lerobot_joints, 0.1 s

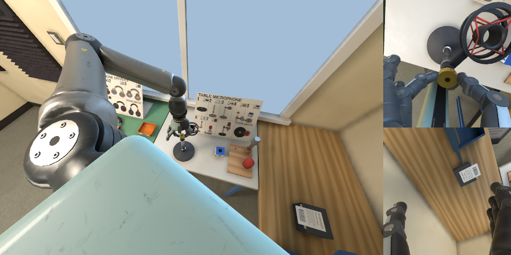R joints -3 129 -6 105 -69 35 21, 408 -535 473, 0 0 -100, 0 100 0, 126, tips 0 -75 145, 23 74 147, 0 74 147, -23 74 147. L joints 101 67 -124 128 -67 -11 -84, 370 319 210, 0 -1 -100, 62 -79 1, 25, tips 0 23 144, 23 -78 145, 0 -20 146, -23 -78 145. Torso joints 883. Base. Head 38 55. Camera 112 45 819, 45 36 -82, 62 -78 0
{"right_j1.pos": -3.1, "right_j2.pos": 129.4, "right_j3.pos": -5.8, "right_j4.pos": 104.7, "right_j5.pos": -69.1, "right_j6.pos": 35.4, "right_j7.pos": 20.5, "right_grip.pos": 100, "right_thumb_x.pos": 0.0, "right_thumb_y.pos": -75.3, "right_thumb_z.pos": 145.1, "right_index_x.pos": 23.0, "right_index_y.pos": 73.6, "right_index_z.pos": 146.7, "right_middle_x.pos": 0.0, "right_middle_y.pos": 73.6, "right_middle_z.pos": 146.7, "right_ring_x.pos": -23.0, "right_ring_y.pos": 73.6, "right_ring_z.pos": 146.7, "left_j1.pos": 100.6, "left_j2.pos": 66.7, "left_j3.pos": -124.1, "left_j4.pos": 128.0, "left_j5.pos": -67.5, "left_j6.pos": -11.1, "left_j7.pos": -84.3, "left_grip.pos": 20, "left_thumb_x.pos": 0.0, "left_thumb_y.pos": 23.1, "left_thumb_z.pos": 144.2, "left_index_x.pos": 23.0, "left_index_y.pos": -78.0, "left_index_z.pos": 145.3, "left_middle_x.pos": 0.0, "left_middle_y.pos": -20.0, "left_middle_z.pos": 145.6, "left_ring_x.pos": -23.0, "left_ring_y.pos": -77.9, "left_ring_z.pos": 145.4, "t1.pos": 883.1, "forward.pos": 0.0, "left.pos": 0.0, "turn_left.pos": 0.0, "pan.pos": 38.3, "tilt.pos": 54.9}

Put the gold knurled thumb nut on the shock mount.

{"right_j1.pos": -2.9, "right_j2.pos": 129.4, "right_j3.pos": -5.9, "right_j4.pos": 104.8, "right_j5.pos": -69.1, "right_j6.pos": 35.4, "right_j7.pos": 20.5, "right_grip.pos": 100, "right_thumb_x.pos": 0.0, "right_thumb_y.pos": -75.3, "right_thumb_z.pos": 145.1, "right_index_x.pos": 23.0, "right_index_y.pos": 73.6, "right_index_z.pos": 146.8, "right_middle_x.pos": 0.0, "right_middle_y.pos": 73.6, "right_middle_z.pos": 146.8, "right_ring_x.pos": -23.0, "right_ring_y.pos": 73.6, "right_ring_z.pos": 146.8, "left_j1.pos": 100.4, "left_j2.pos": 66.7, "left_j3.pos": -124.1, "left_j4.pos": 128.4, "left_j5.pos": -67.7, "left_j6.pos": -11.3, "left_j7.pos": -109.3, "left_grip.pos": 8, "left_thumb_x.pos": 0.0, "left_thumb_y.pos": 7.7, "left_thumb_z.pos": 138.9, "left_index_x.pos": 23.0, "left_index_y.pos": -77.9, "left_index_z.pos": 145.4, "left_middle_x.pos": 0.0, "left_middle_y.pos": 3.5, "left_middle_z.pos": 136.0, "left_ring_x.pos": -23.0, "left_ring_y.pos": -77.8, "left_ring_z.pos": 145.4, "t1.pos": 882.9, "forward.pos": -0.1, "left.pos": 0.1, "turn_left.pos": 0.0, "pan.pos": 38.1, "tilt.pos": 54.9}
